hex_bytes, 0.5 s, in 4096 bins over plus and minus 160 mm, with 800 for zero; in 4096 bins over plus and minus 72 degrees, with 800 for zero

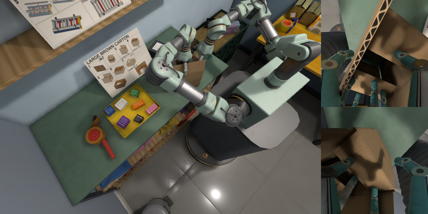R 202 772 656, -24 97 -5, 63 12 -76, 104, tips 0 -60 146, 52 30 146, -52 30 147. L 97 761 610, -1 100 1, -94 -1 33, 104, tips 0 59 147, 53 -31 147, -52 -30 146. Base. Camera 1782, -4 91 40, 100 5 0

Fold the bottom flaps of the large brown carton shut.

69B958826872852A1643F80080080080080080080080080083889A8008067FEA2C4798008008007FB80C7F8800800800800800800
